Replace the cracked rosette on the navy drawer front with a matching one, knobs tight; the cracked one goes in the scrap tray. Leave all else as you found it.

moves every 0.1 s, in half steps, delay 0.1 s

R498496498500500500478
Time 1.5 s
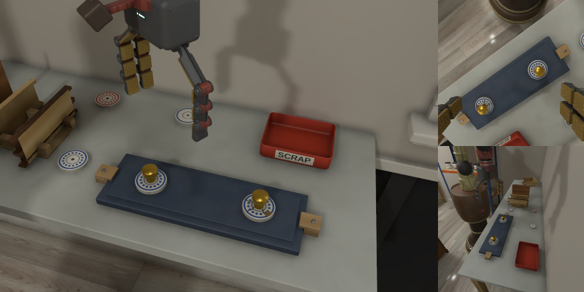C543 R484587364500600500434500576132e407465316

R508502499500492500500
R522510499500478500500
R542520500500468500500
R559530500500466500500
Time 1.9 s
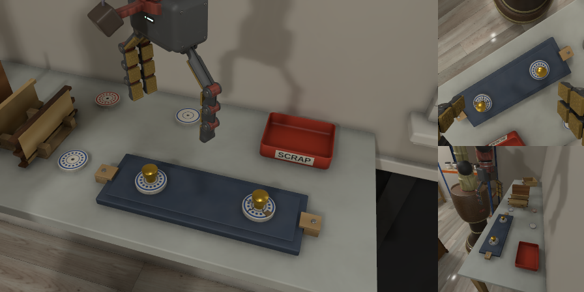C543 R487588364500600500427500569123e409466317

R572536502500466500500
R579540501500466500500
R581540501500466498500
R581540501502464498500
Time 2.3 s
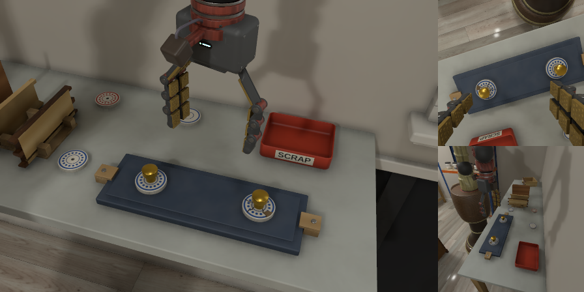C543 R503596365499600500413499549110e422472322

R574536502502464498500
R566532501500466498500
R552526501501466496500
R542520500501466496500
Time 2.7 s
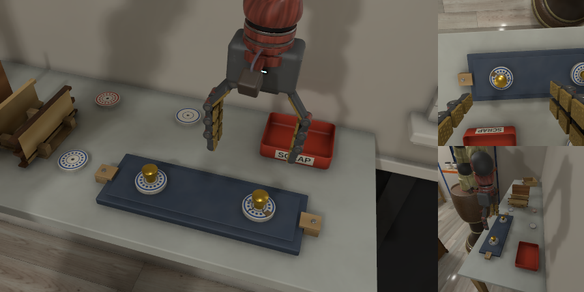C543 R519605365499600500403499522110e437483326

R526510500500474498500
hold
hold
R496496499500500498500
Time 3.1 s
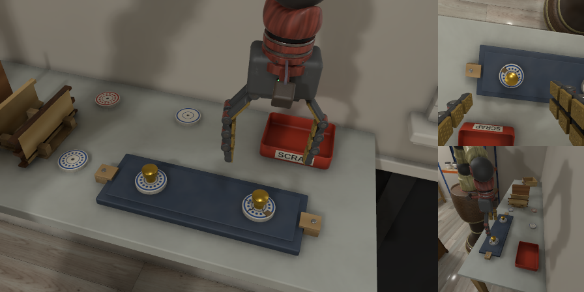C543 R523607365499600500401499511110e440485327

R496498499500500498460
R498506500500510498460
R498518500500526500460
R496536499502538500500
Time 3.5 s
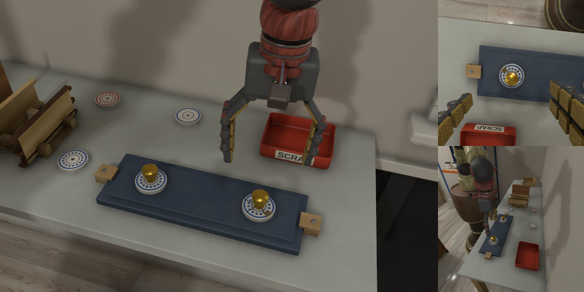C543 R523608366500600500401500515108e440485327

R496552499502542500460
R496562497500542498460
R496562497500540498460
R496558499500540500465
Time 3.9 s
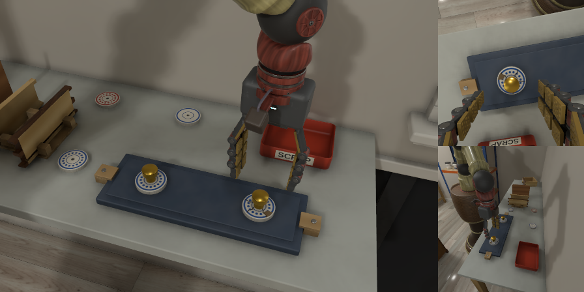C543 R523619365500600500410500544076e443489328

R496550499500540500500
R498538500500540498500
R496528499500542500500
R498516500500532500500
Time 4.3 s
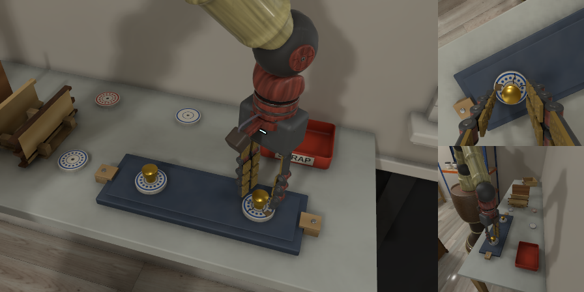C543 R522630365500600500426500567045e447494330

hold
hold
R496496499500500500460
R496496499500500500460
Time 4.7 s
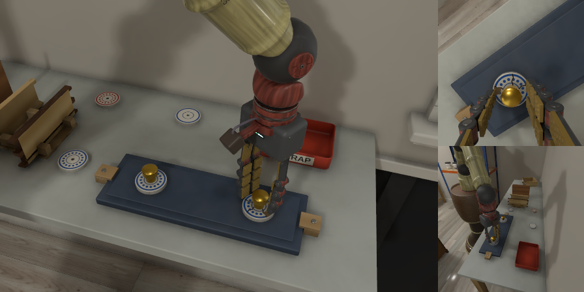C543 R522631366500600500434500575045e448496331

R498498500500500500460
hold
R498498498500500498460
hold
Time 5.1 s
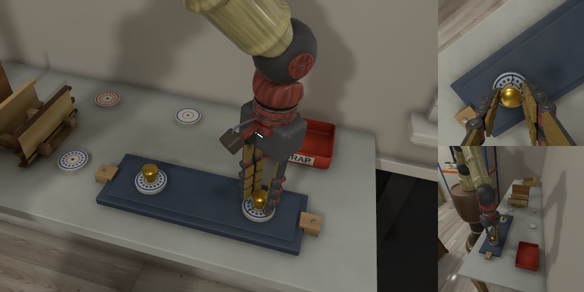C543 R522631366500600500434500575028e448496331

hold
hold
hold
hold
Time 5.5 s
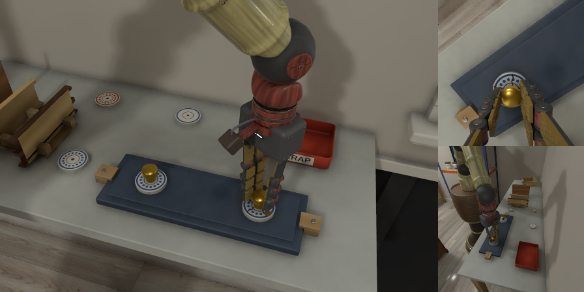C543 R522631366501600500434500575027e448496331

hold
hold
R496496497500458500500
R496496497500416500500
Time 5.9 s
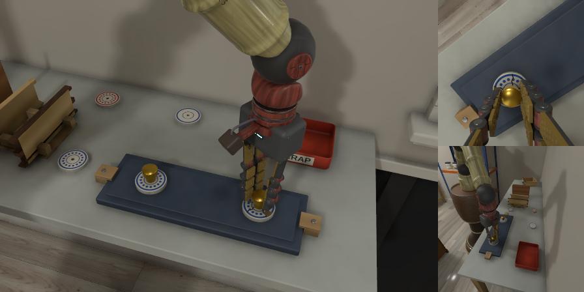C543 R522631366501600500427500569027e448496331

R496496497500396500500
R496496497500394500500
R498496498500394500500
R498496498500392500500
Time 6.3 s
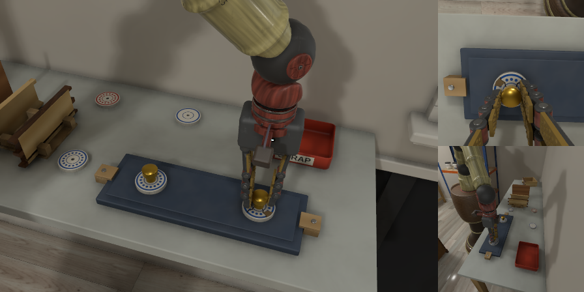C543 R522631366501600501401501511027e448496330

R498496498498392500500
R498496498498394500500
R498496498500394500500
R498496498500394500500
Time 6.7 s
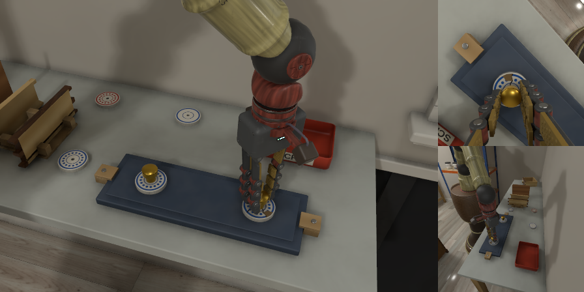C543 R522631366500600501420501441027e448496331

R498496498500394500500
R500496498500394500500
R500496498500394500500
R500496498500400498515
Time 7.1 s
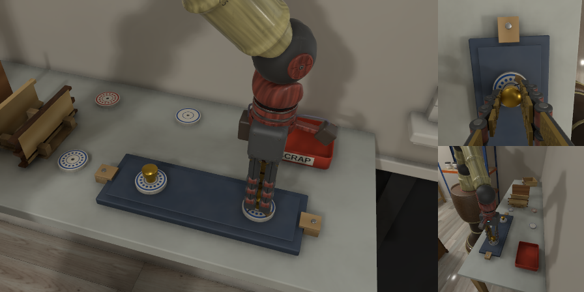C543 R522631366500600501482501402027e448496331

R500496500500434498500
R500496500500470498500
R500496500500492500500
R498496500500498500500
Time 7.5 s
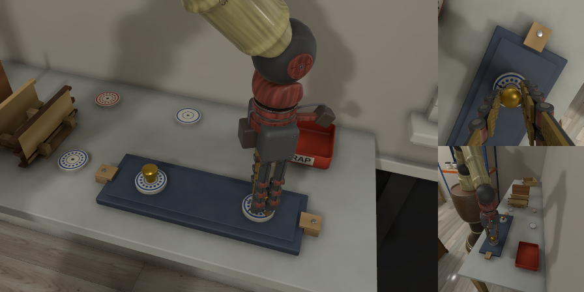C543 R523631366500600501522500402036e448496331

hold
hold
hold
hold
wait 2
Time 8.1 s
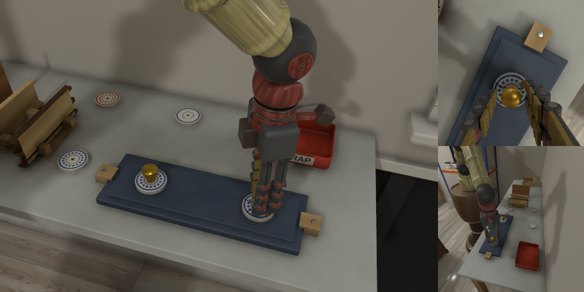C543 R522631366500600501522500402042e448496331

R496494497
hold
R496494499
hold
hold
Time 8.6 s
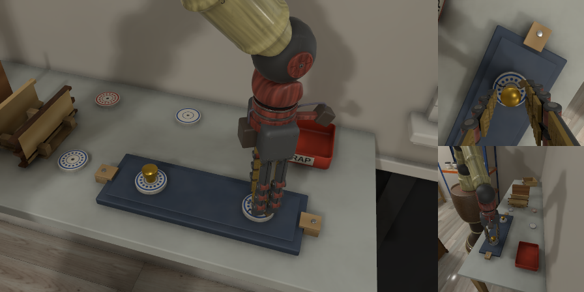C543 R522631366500600501522500402042e448496330

R498498500500546500500
R498498498498592500500
R496496497498616500500
R496496499500618500500
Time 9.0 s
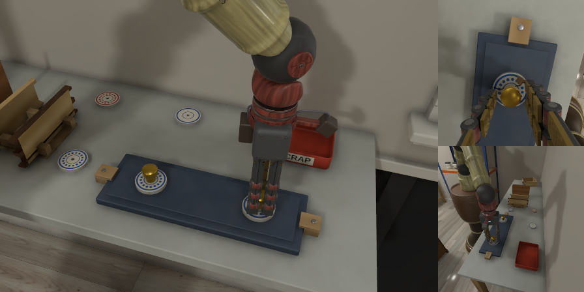C543 R522631365500600500481500402042e448496331

R498496500500618500500
R498498500500618500500
R498496500500618498500
R498496500500618498500
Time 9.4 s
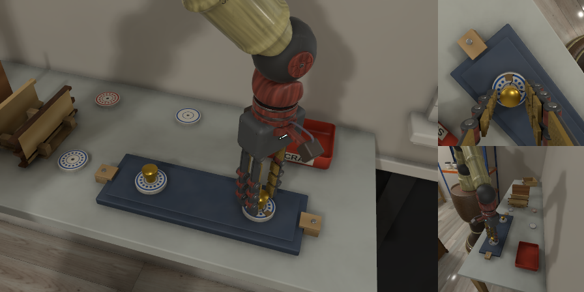C543 R522631366500600500414500448042e448496331

R498496500500618500500
R498498500500618500500
R498496500500618500500
R498496500500618500500
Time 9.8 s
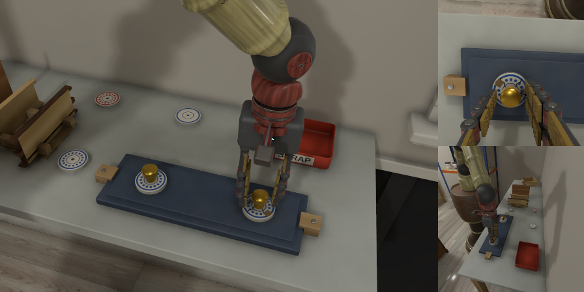C543 R522631366500600500408500539042e448496331

R498496500500618500500
R498496498500618500500
R498496500500618500500
R498496500500618500500
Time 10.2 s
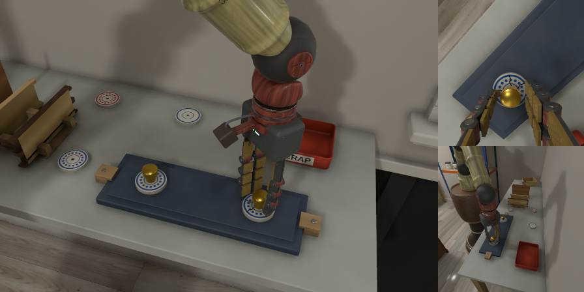C543 R522631366500600500467500594042e448496331

R498498500500618500500
R498498500500618500500
R496496499500618498500
R496496499500618498500
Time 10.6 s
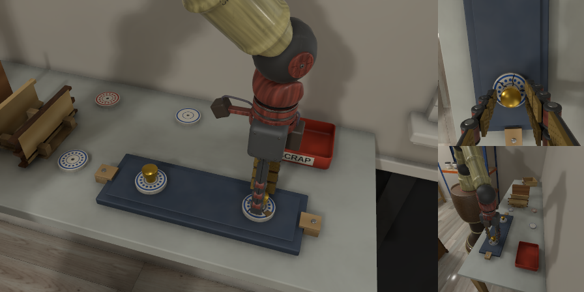C543 R522631366500600500548500588042e448496331

R496496499500618500500
R498496500500618500500
R500496500500618500500
R498498500500618500500
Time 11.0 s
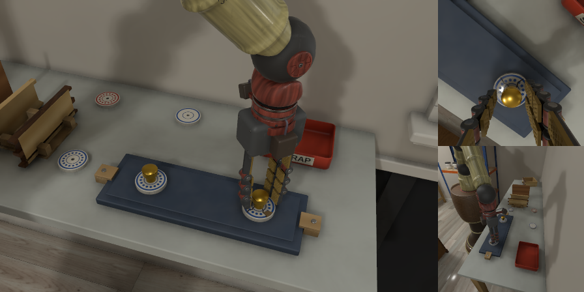C543 R522631366500600500594500533042e448496331

R496498497500618500500
R496498497500618500460
R498496500500618500460
R498496500500610500460
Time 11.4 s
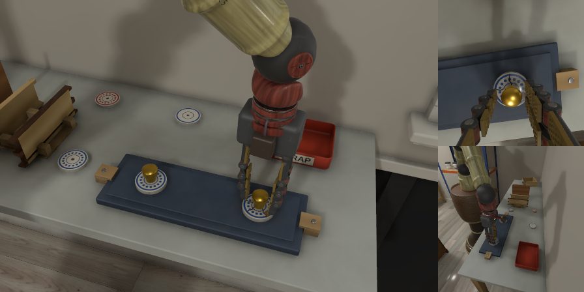C543 R522631366500600500588500452042e448496330

R498496500500570498500
R498496500500528498460
hold
hold
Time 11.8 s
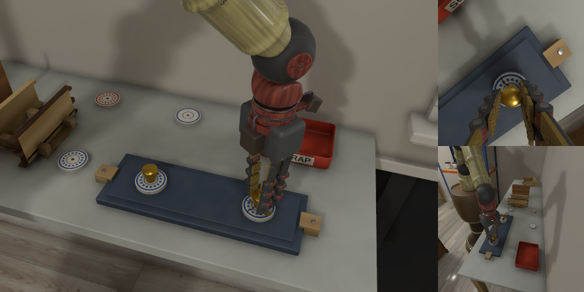C543 R522631366501600500561500421028e447496330

hold
hold
hold
hold
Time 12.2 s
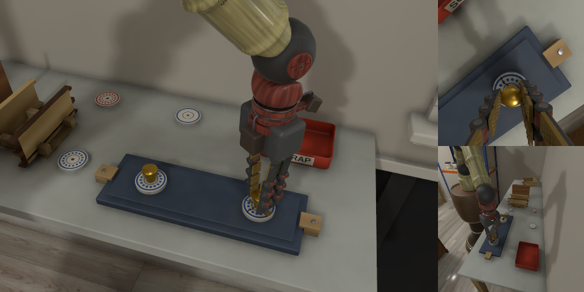C543 R522631366501600500561500421027e447496330

R498496500500454500500
R498496500500408500500
R498496500500384500500
R498496500500382500500
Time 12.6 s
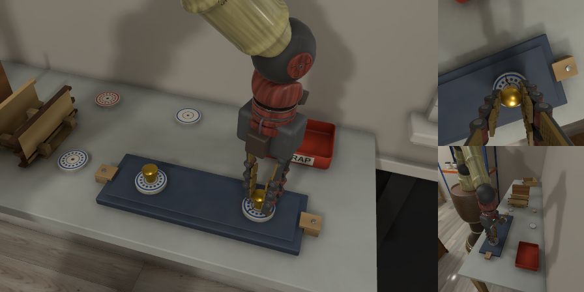C543 R522631366500600500587500451027e448496330

R498496500500382500500
R496496499500382500500
R496496499500382500500
R496496499500382500500
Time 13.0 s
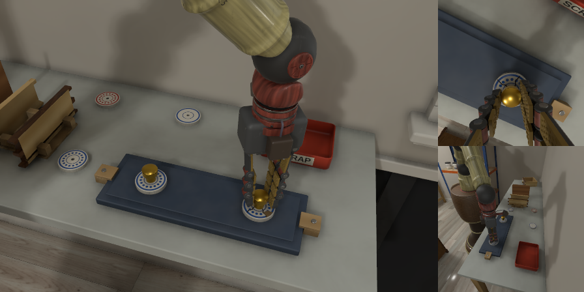C543 R522631365500600500591500542027e447496330

R496496499500384500500
R496496499500384500500
R496496499500382500500
R496496499500382500500
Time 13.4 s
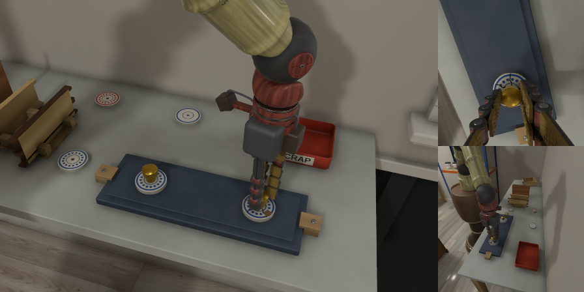C543 R522631365500600500541500591027e447496330

R496496499500382500500
R496496499500382500500
R496496499500382500500
R496496499500382500500
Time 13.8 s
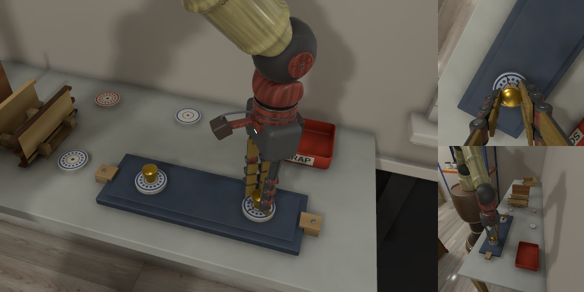C543 R522631366500600500459500591027e447496330

R496496499500382500500
R496496499500382500500
R496496499500382500500
R496496499500382500500
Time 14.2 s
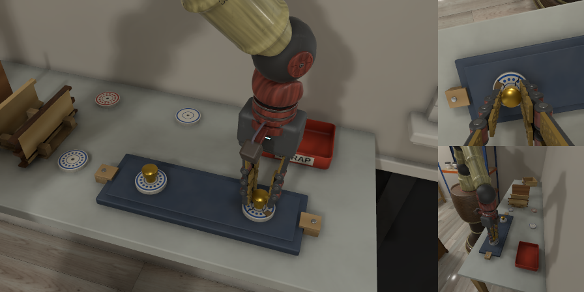C543 R522631366501600500405500531027e447496330

R496496499500384500500
R496496499500384500500
R496496499500382500500
R496496499500382500500
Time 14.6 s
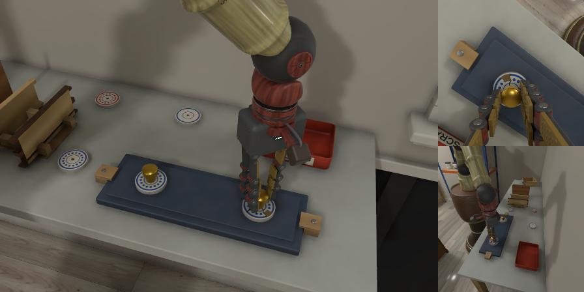C543 R522631366501600500413501451027e447496330

R496496499500382500500
R496496499500382500500
R496496499500382500500
R496496499500390500515
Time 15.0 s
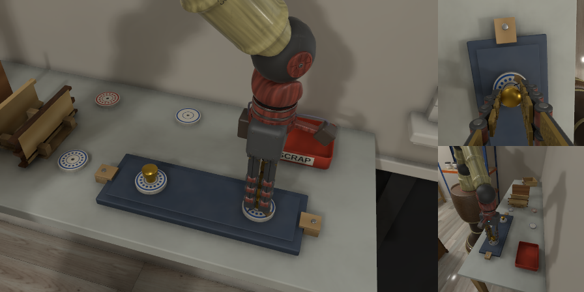C543 R522631366501600500488500401027e447496330

R496496499500426500500
R496496499500466500500
hold
hold
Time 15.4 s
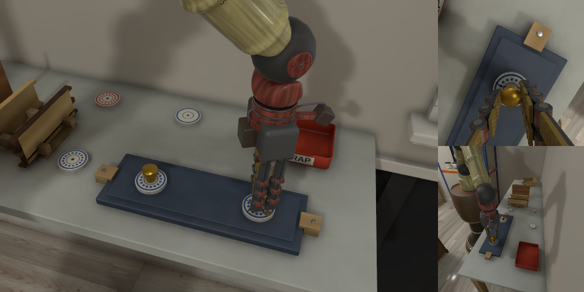C543 R522631366500600500522500402028e447496330

R498496500500500500500
hold
hold
Re515502510
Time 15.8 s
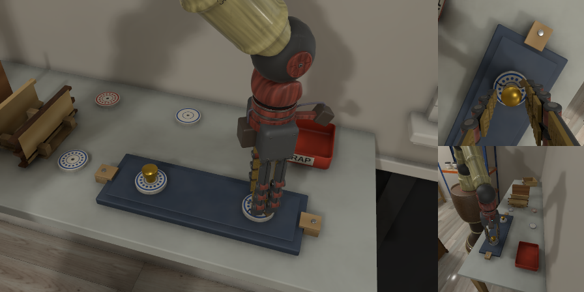C543 R522631366500600500522500403042e447496330

hold
hold
hold
R498496500500546500500
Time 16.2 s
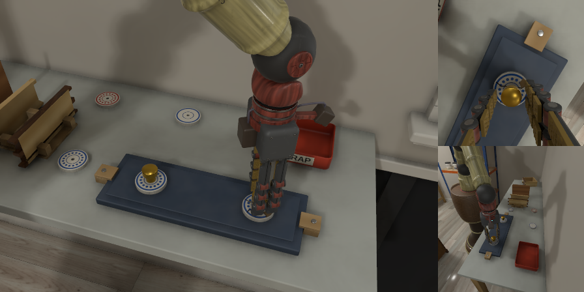C543 R522631366500600500522500402042e448496331

R498496500500594500500
R498498500500616500500
R498498500498618500500
R498496500498618500500
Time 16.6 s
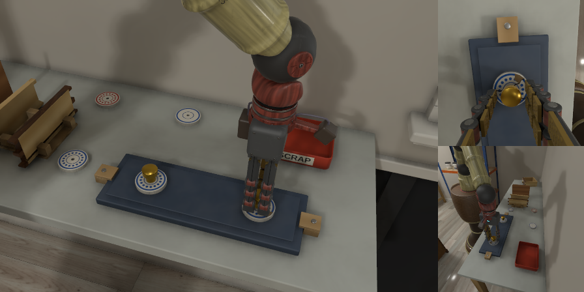C543 R522631366500600500452500412042e448496331

R498496500500618500500
R498496498500618498500
R498496498500618498500
R498496500500618500500
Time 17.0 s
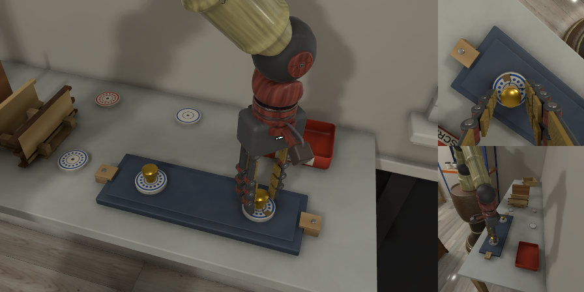C543 R522631366501600500403501477042e447496331

R498496500500618500500
R498498500500618500500
R496498499500618500500
R496496499500618500500
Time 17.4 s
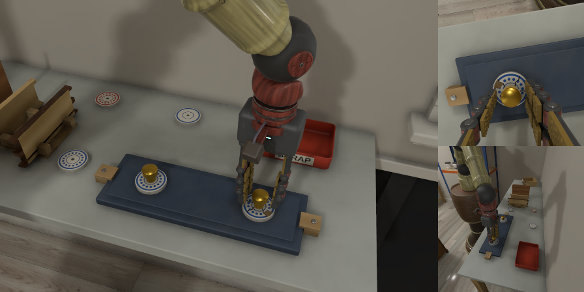C543 R522631366500600500418500557042e448496331

R498496498500618500500
R498496500500618500500
R498498500500618500500
R498496500500618500500
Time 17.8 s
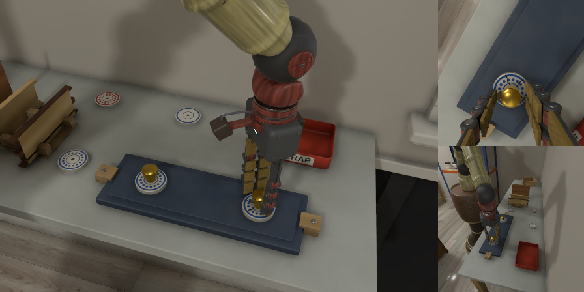C543 R522631366500600500477500597042e448496330

R496496497500618500500
R496496497500618500500
R496498499500618500500
R498496500500618500500
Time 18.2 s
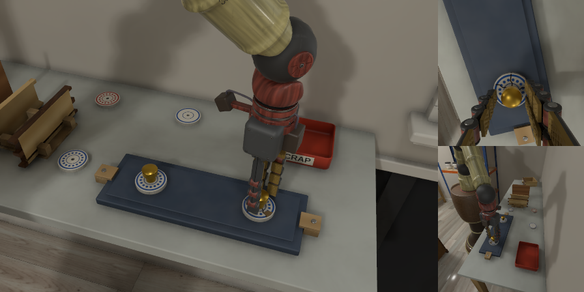C543 R522631366500600500565500576042e448496330

R498496500498618500500
R498496500498618498500
R498498500500618498500
R498496500500618498500
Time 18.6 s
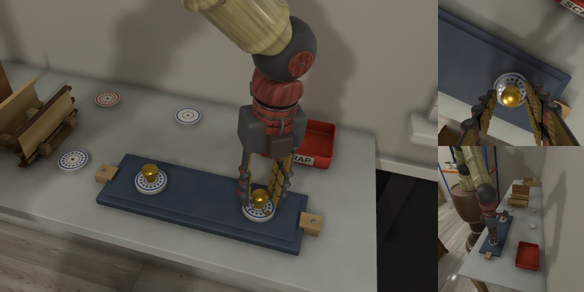C543 R522631366500600500599500513042e448496331

R498496498500618500460
R498496500500618500460
R498498500500610500460
R498496500500572498500
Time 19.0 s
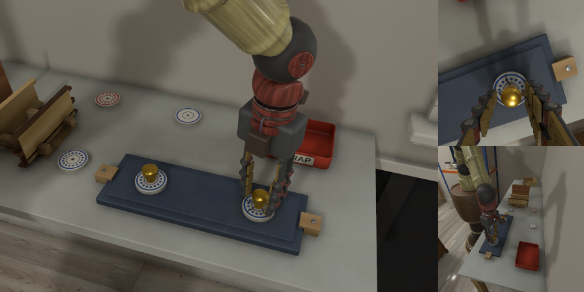C543 R522631366500600500570500429042e448497331

hold
R498496500500504500463
hold
R498496500
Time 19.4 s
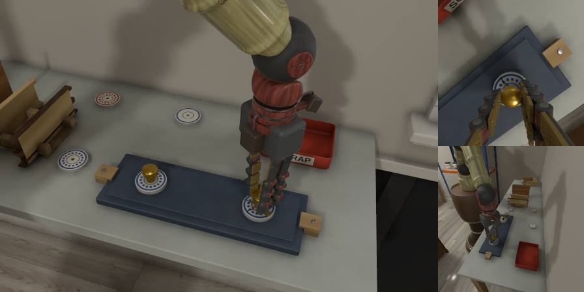C543 R522631366500600500561500420028e447496330

hold
hold
R498496500500454500500
R498496500500408500500
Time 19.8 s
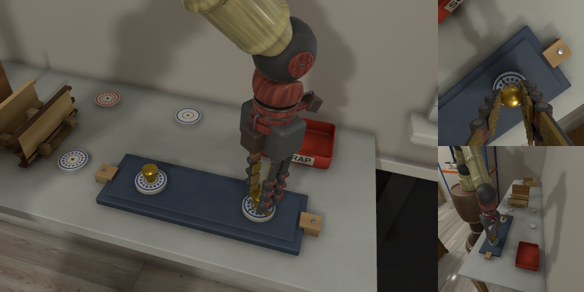C543 R522631366500600500562500422027e448497331

R498496500500384500500
R498496500500382500500
R498496500500382500500
R498496500500382500500
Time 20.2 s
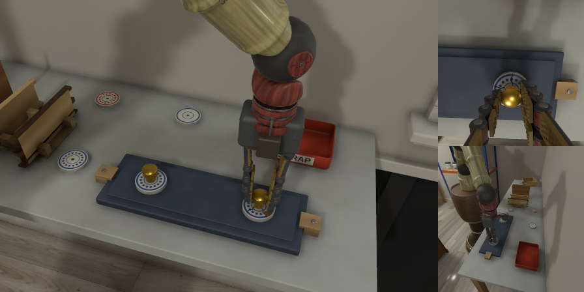C543 R522631366500600500600500491027e447497331

R498496500500382500500
R498496500500382502500
R498496500500384502500
R498496500500384502500
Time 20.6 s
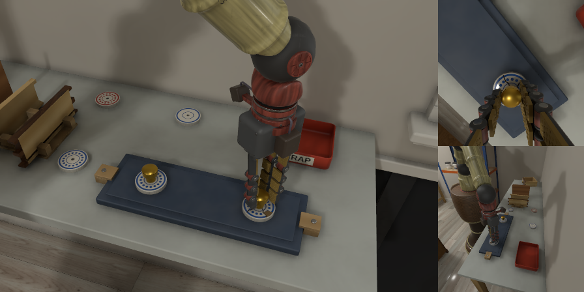C543 R522631366501600500574500568027e447496331

R498496500500382502500
R498496500500382502500
R496496499500382502500
R496496499500382502500
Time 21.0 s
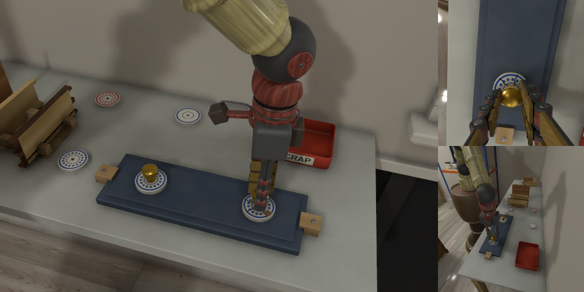C543 R522631366501600500500500600027e447496330

R496496499500382500500
R496496499500382500500
R496496499500382500500
R496496499500382500500
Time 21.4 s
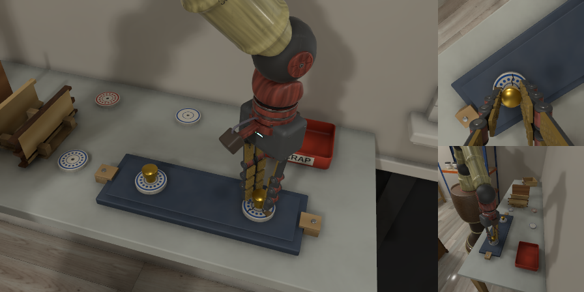C543 R522631366501600500426500567027e447496330

R496496499500382500500
R496496499500382500500
R496496499500382500500
R496496499500382500500
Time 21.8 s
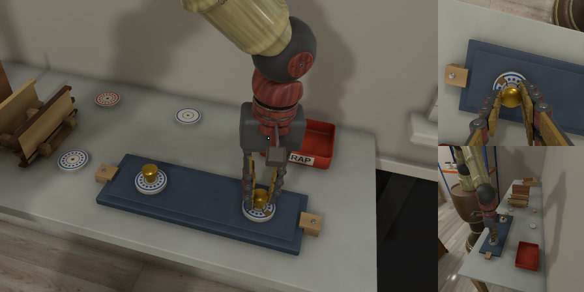C543 R522631366501600500400501490027e447496330

R496496499500384500500
R496496499500384500500
R496496499500382500500
R496496499500382500500
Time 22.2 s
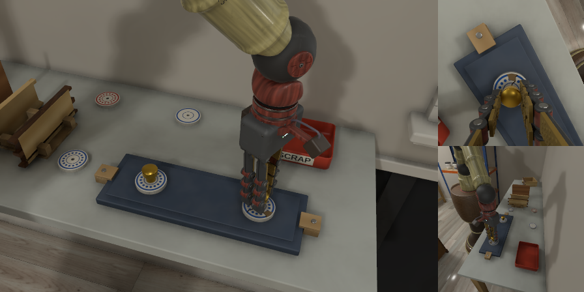C543 R522631366500600500440501420027e447496330

R498496500500382500500
R498496500500390500515
R498496500500426500500
R498496500500466500500
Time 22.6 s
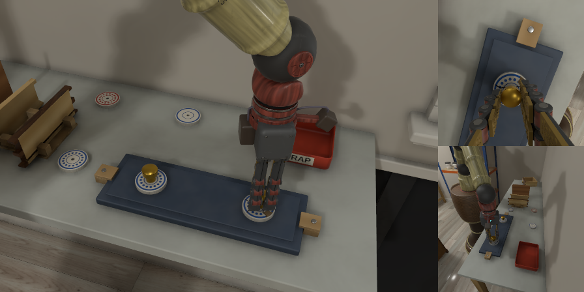C543 R522631366500600500518500402027e447497330

R498496500500490500500
hold
hold
hold
